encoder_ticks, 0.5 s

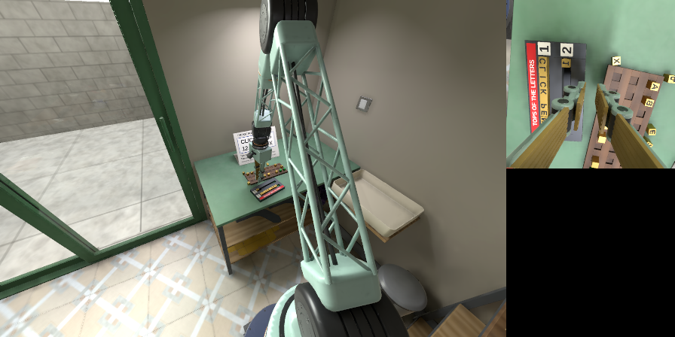R joints 18 46 108 0 27 69, 740 -225 70, -1 1 -100, 100 5 -1, 19. Torso joints 144. Base. Camera 56 171 804, 68 -35 -64, -46 -89 0
2249,2572,3273,2052,2353,2834,19,144,0,0,2048

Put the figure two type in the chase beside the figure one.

2259,2605,3196,2050,2391,2863,19,144,0,0,2048
